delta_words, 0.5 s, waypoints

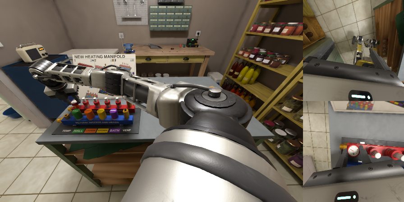R -421 341 428, -10 95 29, 95 0 30, 35. L -359 109 -195, 0 100 0, 47 0 88, 110. Base. Head -62 38. Camera 428, 0 62 79, 100 0 0

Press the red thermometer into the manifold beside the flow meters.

R left 1 down 22 away 3 tipaway 0 close 8 L left 2 away 2 tipaway 0 B500500500
